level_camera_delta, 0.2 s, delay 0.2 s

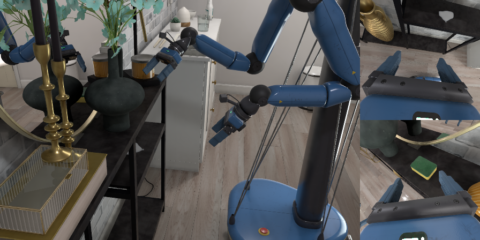R -95 474 1413, -64 59 -50, -61 0 79, 94. L 145 628 1188, -63 76 12, 18 -1 98, 94. Camera 1394, 1 43 90, 100 -3 0

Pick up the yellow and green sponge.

R500500500 L501538501
